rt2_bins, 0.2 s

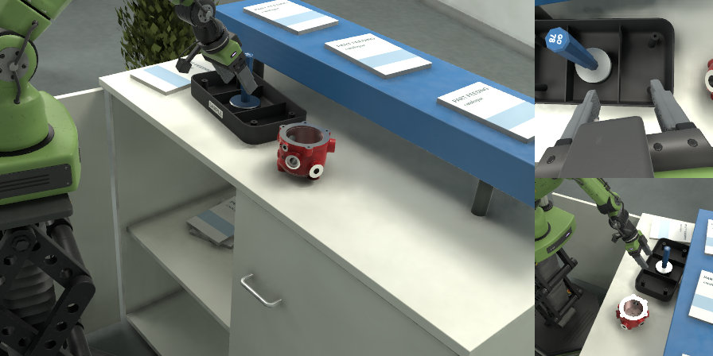R 531 135 1026, 52 12 -84, 28 -96 3, 70. Camera -55 -1158 1663, 39 75 -53, 90 -43 6

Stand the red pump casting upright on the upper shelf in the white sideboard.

0 131 92 129 123 134 126 65
